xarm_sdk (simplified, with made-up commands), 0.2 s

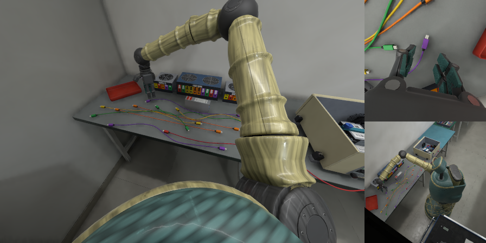R 856 -163 59, 0 1 -100, 100 -1 0, 54. Base. Head -27 46. Camera 122 -37 527, 62 -31 -72, -45 -89 0
arm.set_servo_cartesian([856.0, -163.5, 59.5, 180.0, -0.4, 89.3])
arm.set_gripper_position(408)
base.move(0.0, 0.0, 0.0)
head.move(-26.9, 46.4)

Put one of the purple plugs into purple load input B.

arm.set_servo_cartesian([853.5, -162.4, 52.7, 180.0, -0.4, 89.8])
arm.set_gripper_position(219)
head.move(-26.7, 46.4)
